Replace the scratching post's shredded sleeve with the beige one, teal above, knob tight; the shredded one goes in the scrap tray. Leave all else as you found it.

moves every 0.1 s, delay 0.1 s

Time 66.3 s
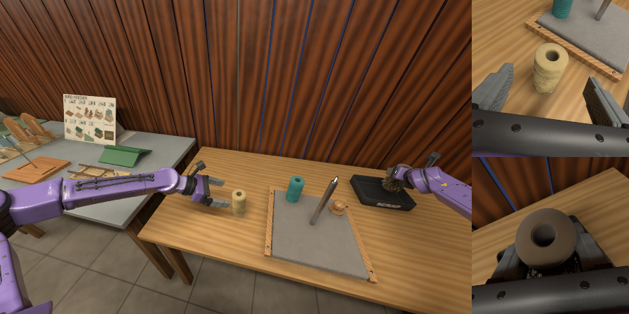C538 R676619380544554572585500448056e625569263 L490620351581554522526500403094e385562287

R498528499 L524525506
R498535500 L532533508
R498534499 L536536508
R498529499 L536535508
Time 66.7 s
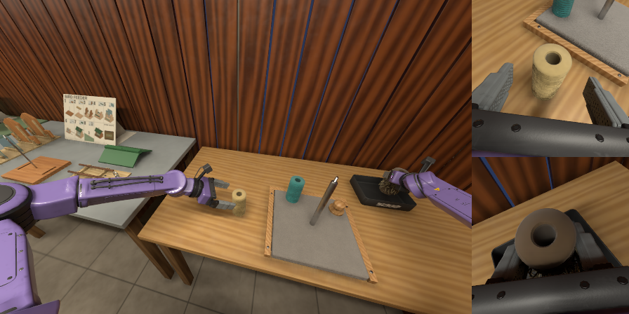C538 R676626380544554572585500448056e624572264 L496626353581554522526500403094e390564293

R498522499 L530528507
R498516499 L524521505
R498510499 L514512503
L507506501
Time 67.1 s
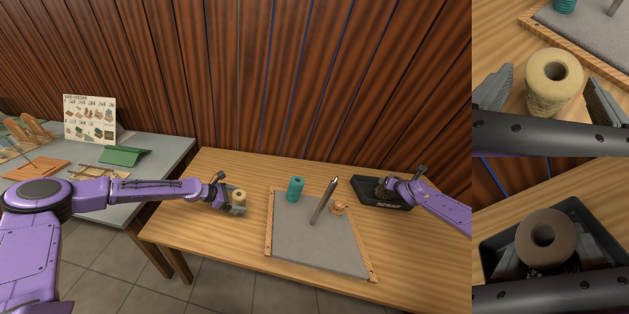C538 R676635379544554572585500448056e623575266 L506636355581554522526500403094e398569301

L502502501
R498500499500500500538 L500501500500500500460
L499500500500500500460
L499500500500500500460
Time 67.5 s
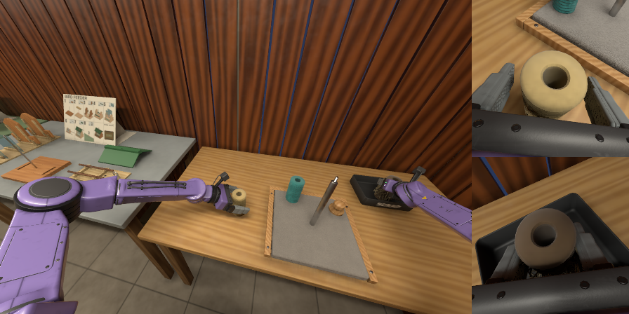C538 R676636380544554572585500448056e623576267 L508637356581554522526500403076e400570302

R499500499 L499501500500500500490
R498498498 L499499500500500500490
R494491492 L499488500500500500490
R489483483 L499475500500500500490e499484497
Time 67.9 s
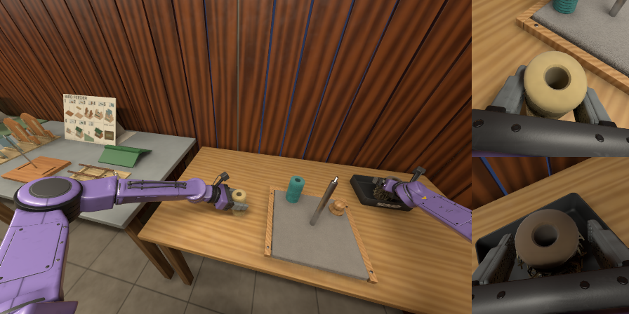C538 R676636379544554572585500448094e623576267 L508637356581554522526500403059e400570302

R482470471 L500455500
R476461461 L501440499500501500500
R471453456 L504430498
R469450455 L508427497500502500500
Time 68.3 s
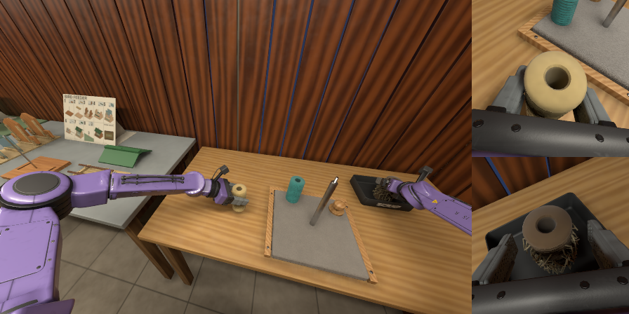C538 R672629372544554572585500448094e629572255 L509627355581554522526500403058e399563300

R470448457 L515427495500502500500
R472449460 L521429493500503499500e514463492
R476455467 L528431491500505499500e519467495
R482464474 L534434490500506499500e524471498
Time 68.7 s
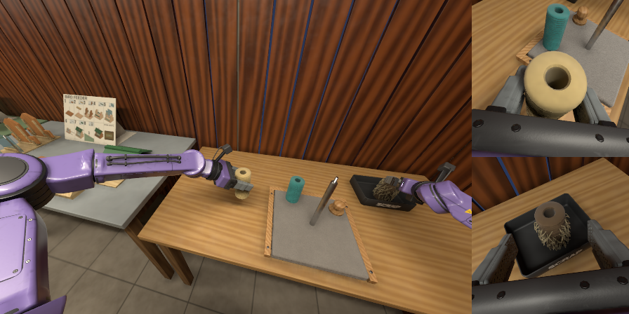C538 R664613358544554572585500448094e634572236 L513604354582554520524500403058e402549297

R488477484 L540438488500507500500e530473501
L545442486500507500500
L550446484500508500500
L553449484500508499500
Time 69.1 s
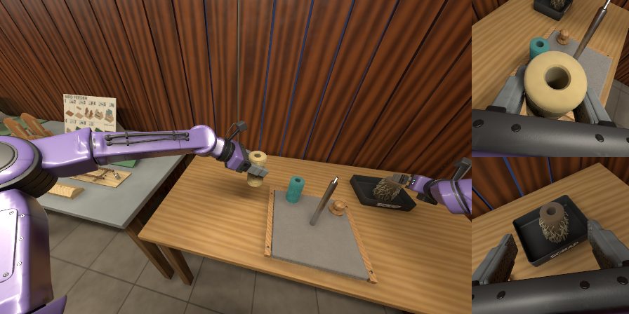C538 R659604352544554572585500448094e635575228 L524584351583554514517500401058e410541297

L555451483500508499500
L556452483501508499500
L557454482501508499500e553490504
L559458481501508499500
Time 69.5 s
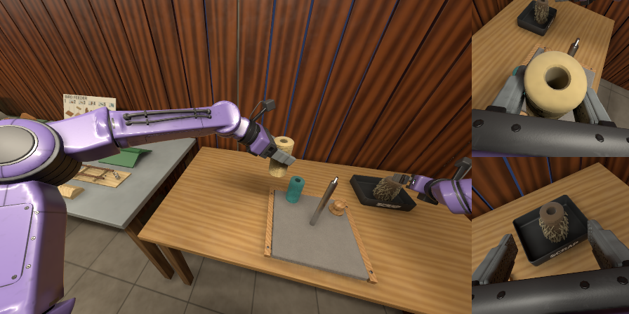C538 R659604352544554572585500448094e635576228 L542568346584554507508499400058e424535298

L562467481500506499500
L565477480500504499500
L567488480
L565497481500501500500
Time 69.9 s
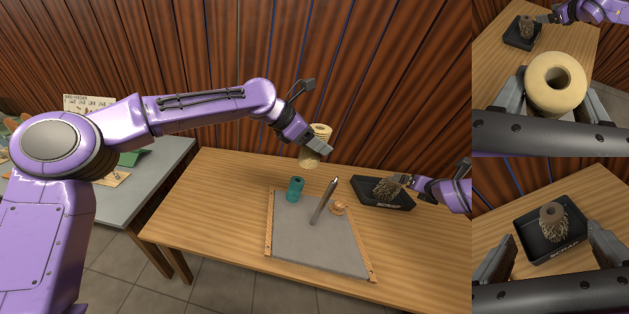C538 R659603352544554572585500448094e635575228 L561556341584554500500500400058e441532299

L549509486
L531518491e530512501
L513518496e513510504
L503511499500500499500e505507503
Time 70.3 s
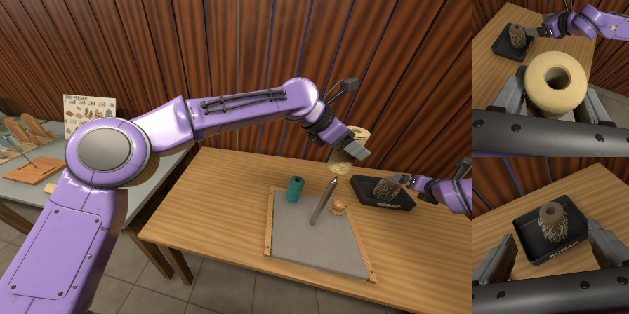C538 R659604352544554572585500448094e634576228 L579558336584554499499500400058e457534297

hold
hold
hold
hold
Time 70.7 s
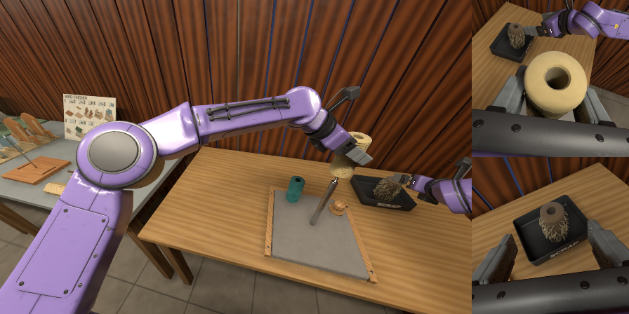C538 R659603352544554572585500448094e635575228 L581560335584554499499500400058e458536298

R495500501497497500479 L499511501
R491501502494493499500 L500522501
R486502503491488499500 L501534500
R483504504488485498500 L500539500
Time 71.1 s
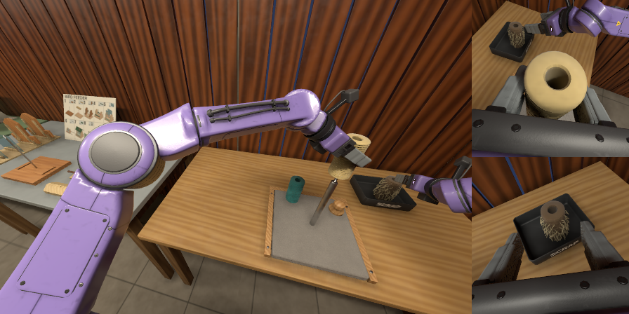C538 R658603352542556572587498450073e635575229 L581563336584554499499500400058e458536299

R480504504486482498500 L499542500
R478504504484481497500 L498546500
R477504504484480497500 L498552500
R477505504484480497500 L499557500
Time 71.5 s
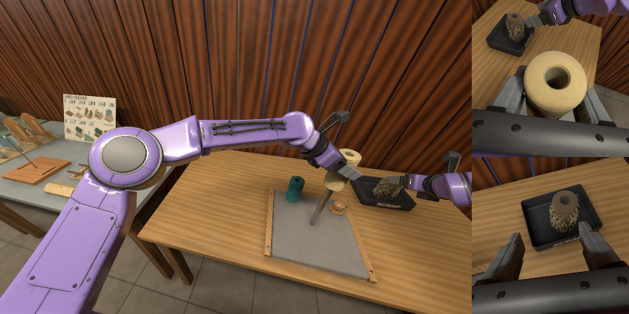C538 R653605353531565570594490467073e634573231 L581575336584554499499500400058e458540301

R477505504484480498500 L499561500e502528514
R477505504484480498500 L499563500
R478505504484480498500 L498563500
R478505503484480497500 L498563500
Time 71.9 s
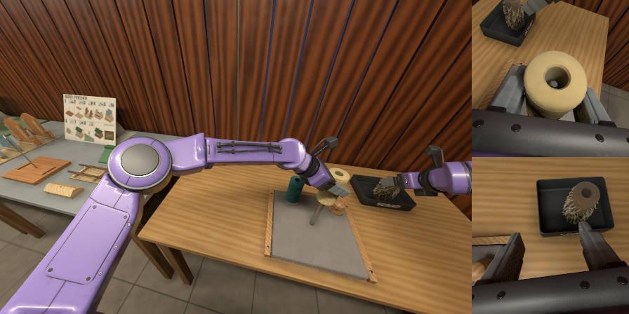C538 R646606354519576563598483490073e634569236 L581594336584554500499500400058e458548306

R478504502484480497500e494487522 L498563500
R478504502484480497500e493487524 L499562499
R478504503484480498500e492488525 L499557499
R478504502484480498500 L499549499
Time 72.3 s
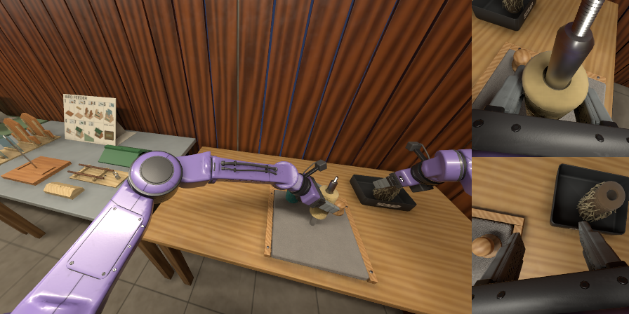C538 R639608355509585552597481515073e632564243 L581614336584554499499500400061e459559309

R478504502484480498500 L498538500
R478504501484480497500 L498528499
R478505501484480497500 L498516500
R477506500484481497500 L499508500500500500533
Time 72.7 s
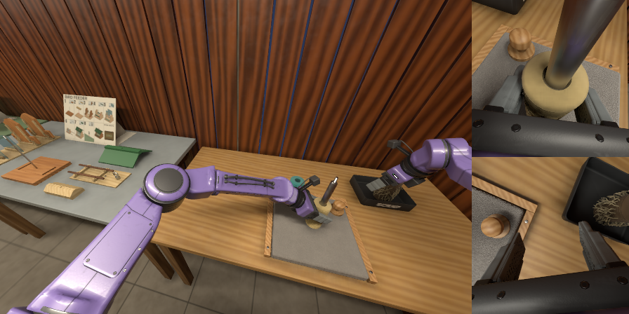C538 R633610355502593537591483539073e628560251 L581628336584554499499500400061e460568311

R476507499484481497500
R474507499484480497500
R471510498484480497500
R468514497484481497500 L498499500
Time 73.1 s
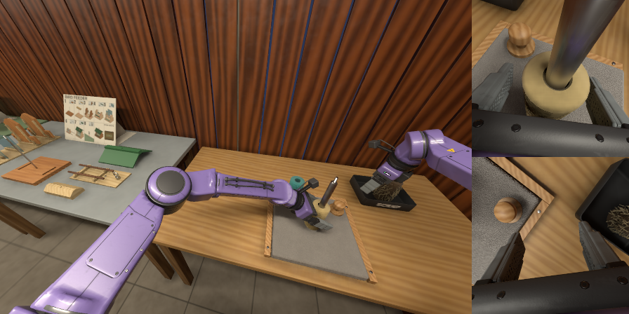C538 R626612355499598520579488560073e623556260 L581630336584554499499500400094e460570311

R461521494486482498500 L491493500
R457527491488485498500 L482485500
R459528490492490499500 L469474501
R466524491 L460465501
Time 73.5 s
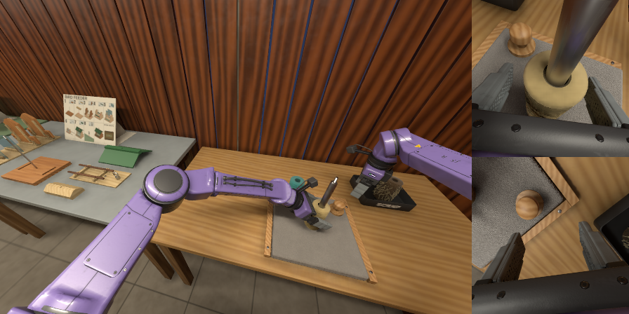C538 R615618354499600504565497576073e618555268 L579629336584554499499500400094e458568311

R478516493498498500500 L453461506500498500500e455468500
R488508496 L451462514500497500500e454471497
L455470530500493500500e463480497
L462481546500489500500
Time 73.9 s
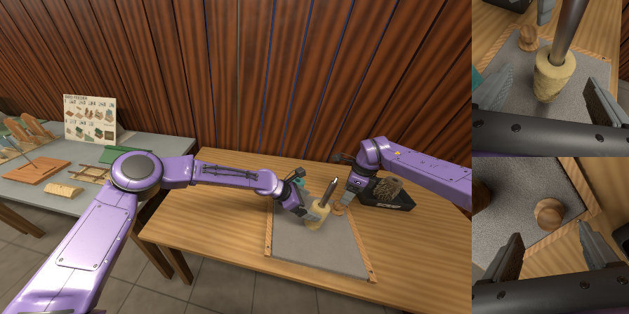C538 R606624351500600500562500579073e617556269 L566617337584554501501500400094e445558311

L469491557500487500500
L474497560500486500500
L479499552500488500500
L484500541500490500500
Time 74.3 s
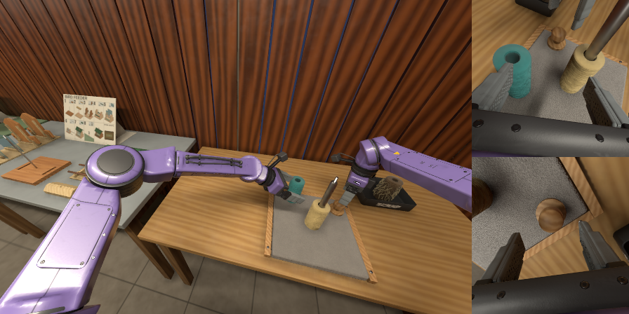C538 R606624351500600500562500579073e617556269 L555612353584554511513500401094e438555311

L490500525500493500500
L495500513
hold
hold
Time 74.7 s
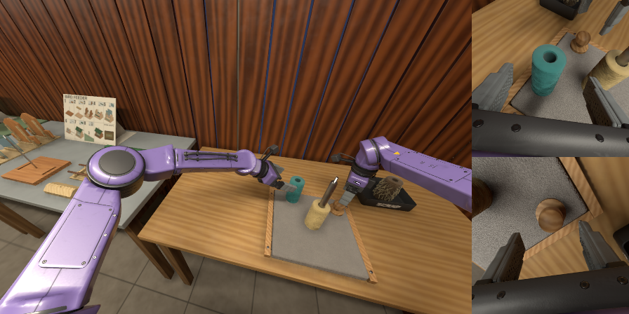C538 R606624351500600500562500579073e617556269 L551612363582554519522500403094e438556311

hold
R499500500 L505507501
R499502500 L512514502
R499513500 L523525505
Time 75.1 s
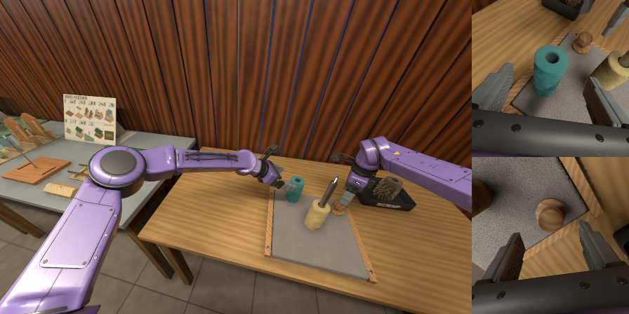C538 R606624351500600500562500579073e617556269 L552613364582554519523500403094e438556311

R500526501 L530532507
R500537501 L535536507
R499542501 L534535507
R499539501 L529528506
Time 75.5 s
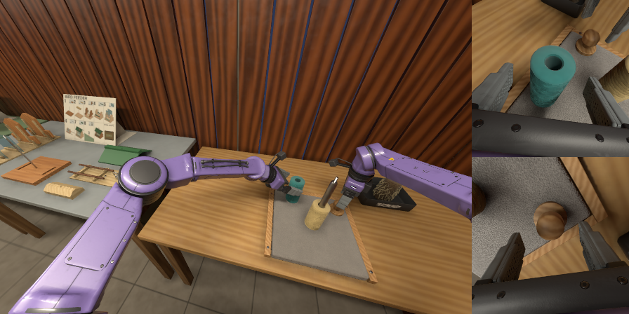C538 R606632351500600500562500579073e617558270 L561623366582554519523500403094e447563312

R499531500 L523520505
R499519500 L514512503
hold
hold
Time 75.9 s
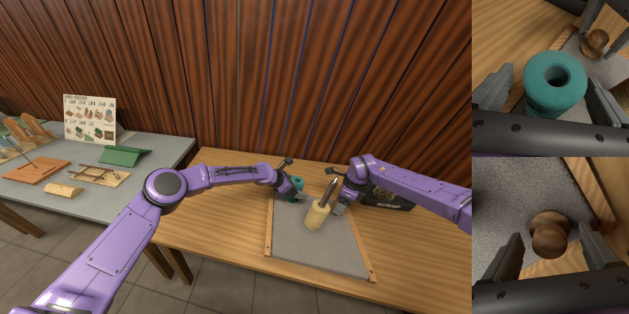C538 R606641351500600500562500579073e617562272 L569629367582554519523500403094e457572312

R499501500500500500460 L499500500500500500460
R499500500500500500460 L499500500500500500460
R499500500500500500460 L499500500500500500460
R499500500500500500490 L499500500500500500460
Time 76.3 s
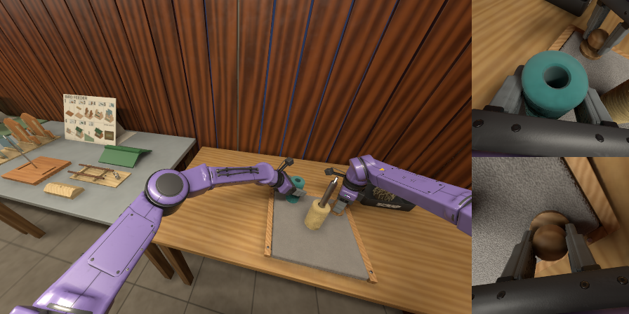C538 R606642352500600500562500579040e617563272 L569630367582554519523500403060e458572312

R499498500500500500490 L499498500500500500490
R499488500500500500490 L499488500500500500490
R499477500 L499474500500500500490
R499468500 L499455500500500500490e497474497
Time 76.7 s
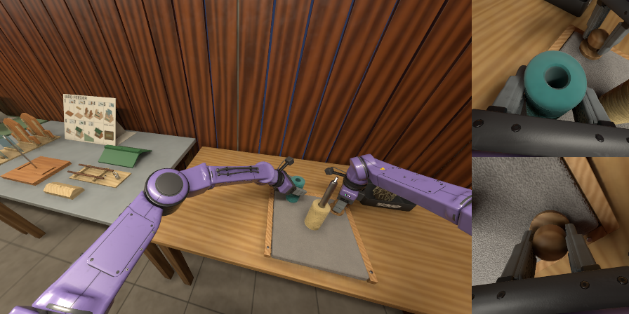C538 R606640351499600500562500579040e617562271 L569628367582554519523500403057e458572311

R499467499 L498441499e497465495
R499476499 L498431500e497462493
R499486500 L499427500
L500426500
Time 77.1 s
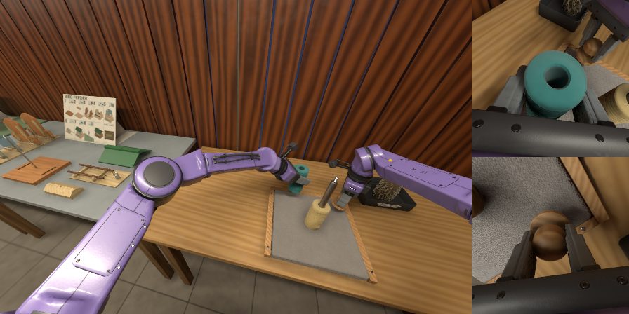C538 R606631351499600500562500579040e617559270 L569610368582554519523500403057e456562311

L500425499
L499425499
L499424499
L499425497
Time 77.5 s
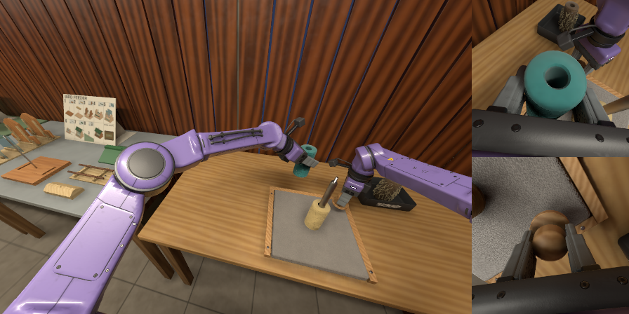C538 R606630352499600500562500579040e617558270 L569587367582554519523500403057e456550307

L501426494500501499500
L505431482500504499500
L510439468500507499500e510483486
L516456451501510500500e505483487
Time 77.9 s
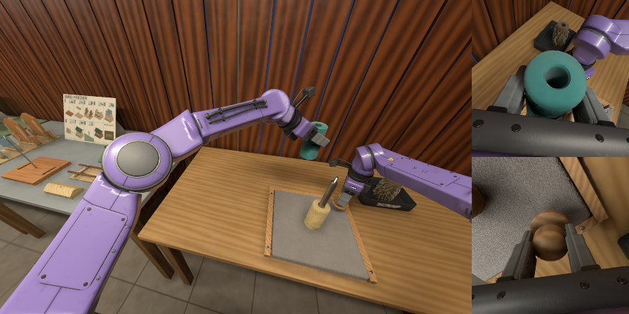C538 R606631352499600500562500579040e617558270 L570564365582554517521500402057e459542302

L520473439501513500500
L523489433500514500500
L522499434500514499500
L516510449500511499500
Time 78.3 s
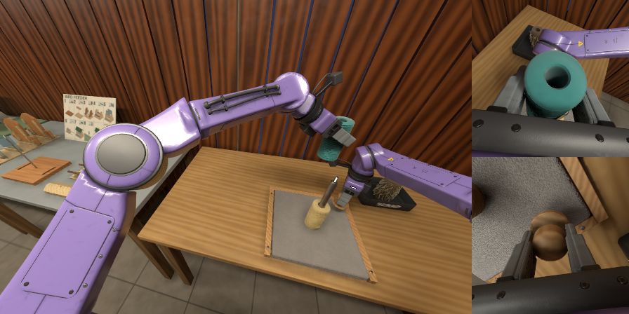C538 R606630352499600500562500579040e617558270 L577555347584554507508500400057e460536298

L509518467500507500500
L503517484
hold
hold
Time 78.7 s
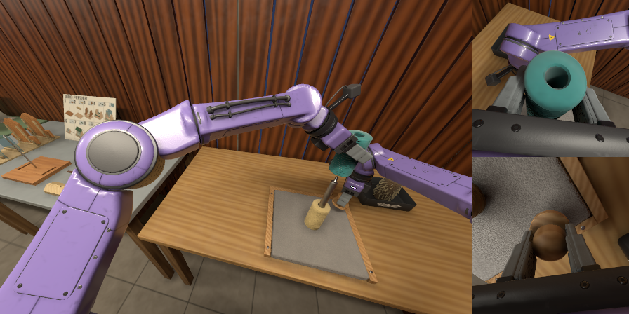C538 R606630352499600500562500579040e617558270 L581560336584554500500500400057e459535297

hold
hold
L499511500
L499522500
L499533500
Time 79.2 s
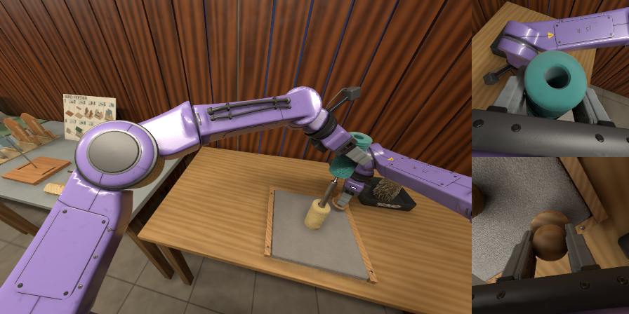C538 R606630352499600500562500579040e617558270 L581561336584554500500500400057e459535297

L499539500
L499542500
L499545500e499519513
L499552500e500522514
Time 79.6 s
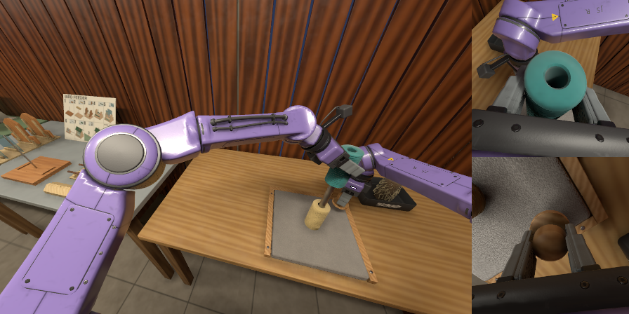C538 R606630352499600500562500579040e617558270 L581572336584554500500500400057e458538300

L498556500e501524514
L498554500
L498548500
L499538500
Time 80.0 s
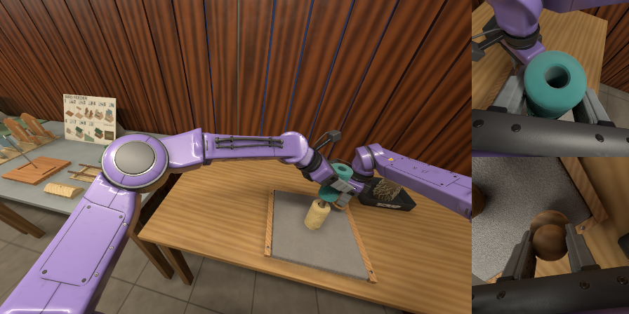C538 R606631352499600500562500579040e617558270 L581589336584554500500500400057e457545304

L499528500
L499517500
R499498500 L499509500500501500537
R499488500
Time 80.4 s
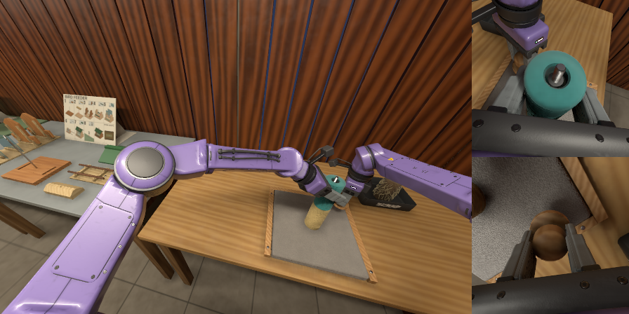C538 R606630352499600500562500579040e617558270 L581599336584554500500500400057e458549306

R499475500
R499457499
R499443499 L497498499
R499433499 L490492499
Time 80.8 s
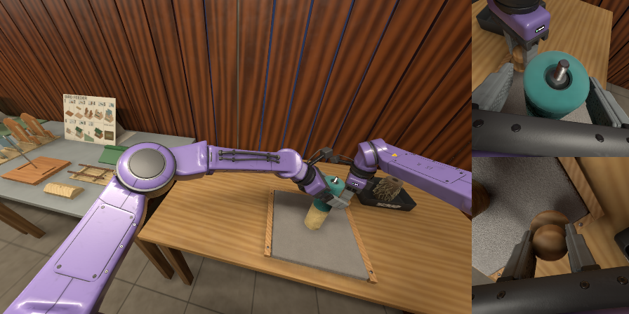C538 R606624352499600500562500579040e617556269 L581600336584554499499500400094e458550306

R499429500 L482485500
R498427500 L469474501
R497426500 L459466501
R496426499 L451461501
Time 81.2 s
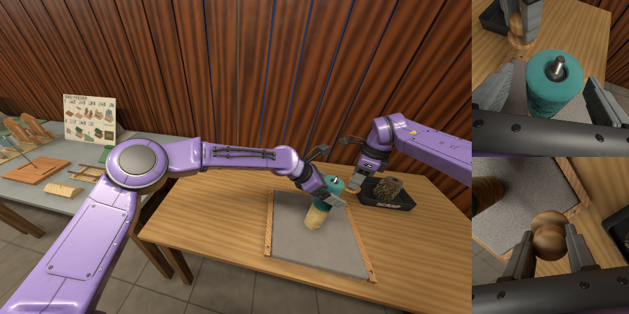C538 R606603352499600500562500579040e614547268 L577596336584554499499500400094e453547306

R493427497 L446462500
R481436491 L442469500e447483491
R466447484 L441478500e447490491
R451466476 L448486500e454496493
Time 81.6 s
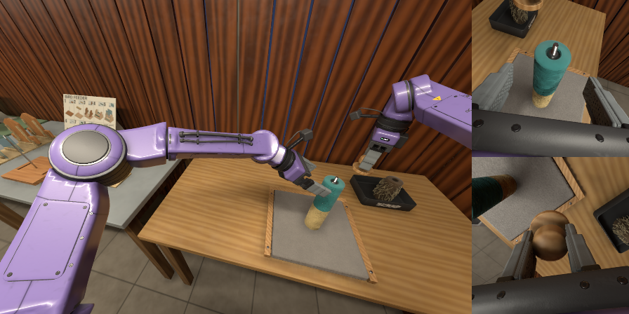C538 R604580351499600500562500579040e608539268 L561585336584554500500500400094e438539303

R441481472 L459493500
R437493469 L474497500
R439500470
R452508476
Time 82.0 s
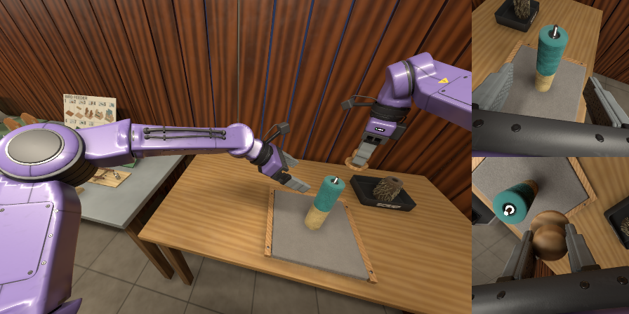C538 R588572343500600500562500579040e608533263 L547581336584554500499500400094e425538301

R466514484500497500500
R481514492500481500500
R491509496500462500500
R497504499500446500500
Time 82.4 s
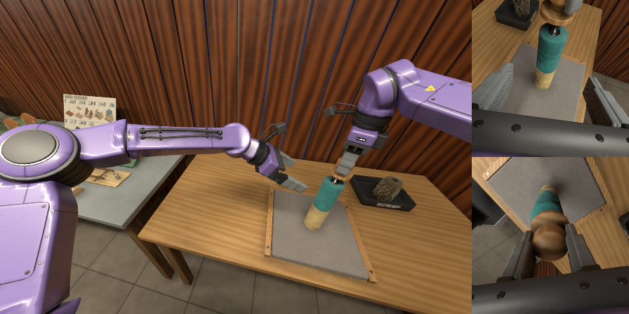C538 R576575336500600500558500581040e609533261 L546581336584554499499500400094e424539301

R498501499500439500500
R499500500500437500500
R499500500500437500500
R499500501500436500500
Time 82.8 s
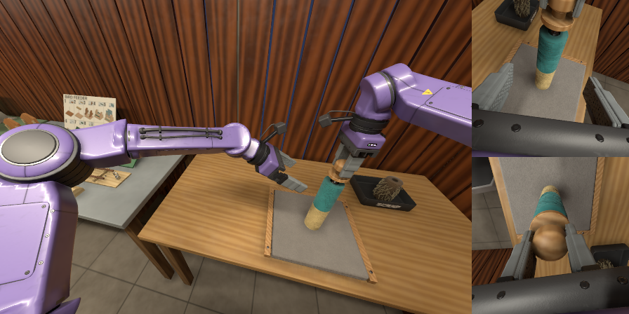C538 R575576336500600500501500600040e609533260 L546581336584554499499500400094e424539301

R499500500500436500500
R499500500500436500500
R499500500500439500500
R499500500500456499500
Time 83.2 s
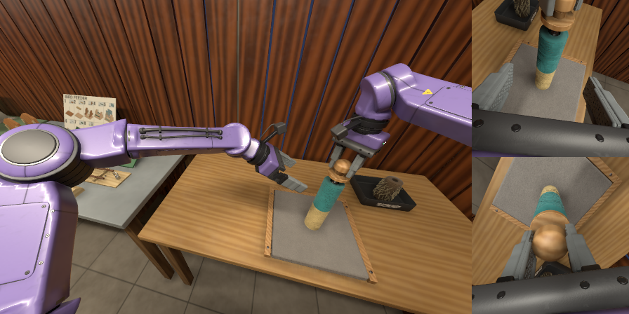C538 R575576336499600500437500578040e609533260 L546581336584554499499500400094e424539301

R499499500500474499500
hold
hold
hold
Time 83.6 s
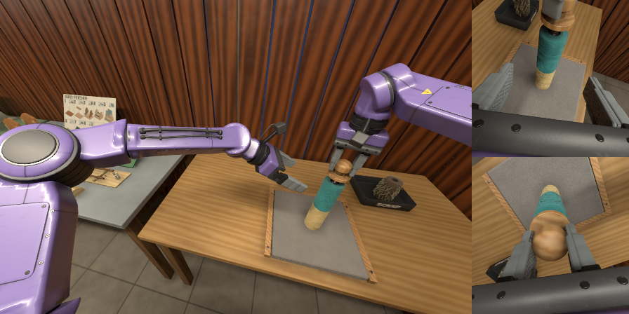C538 R575576336500600500412500548040e609533260 L546581336584554499499500400094e424539301

hold
R499503500
R499505500
R499507500
R499507500
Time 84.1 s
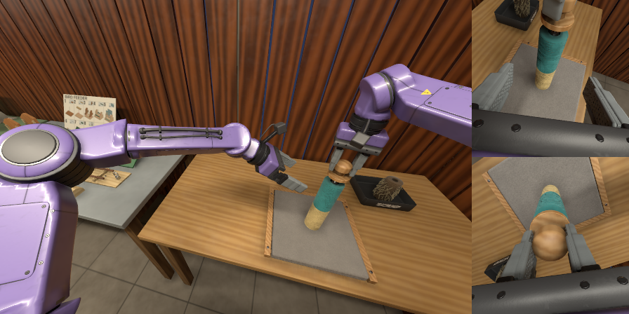C538 R575576336500600500412500547040e609533260 L546581336584554499499500400094e424539301

hold
hold
hold
hold
